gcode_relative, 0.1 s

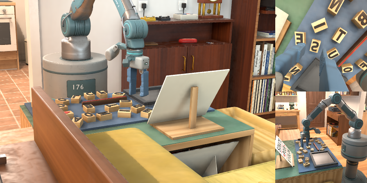R 623 120 88, -2 -1 -100, -88 -47 2, 46. Base. Camera 2029 -358 515, -91 32 -28, 33 94 2

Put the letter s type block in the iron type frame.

G91 G1 X-0.1 Y-0.2 Z-1.4
